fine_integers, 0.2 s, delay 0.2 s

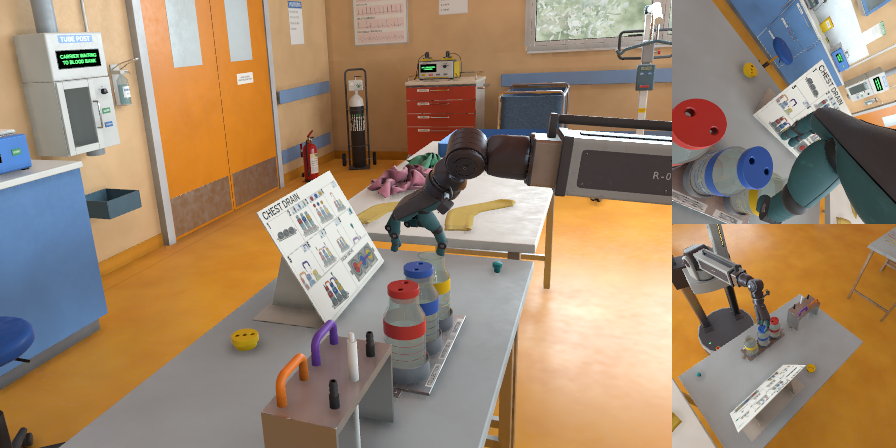R 632 147 982, 3 -29 -96, 100 10 0, 76, tips 15 2 122, 23 93 122, 6 93 123, -8 32 78, -18 32 70. Base. Camera 120 1106 1374, 56 -77 -30, -82 -57 -6
63164,14730,98163,19498,21507,-2917,7636,1503,160,12228,2344,9287,12215,644,9305,12320,-839,3177,7787,-1821,3246,7026,0,0,0

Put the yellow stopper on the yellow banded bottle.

63099,14432,98207,19513,21513,-2892,7657,1521,101,12227,2338,9289,12207,638,9311,12318,-843,3102,7673,-1801,3271,7050,428,1013,-1
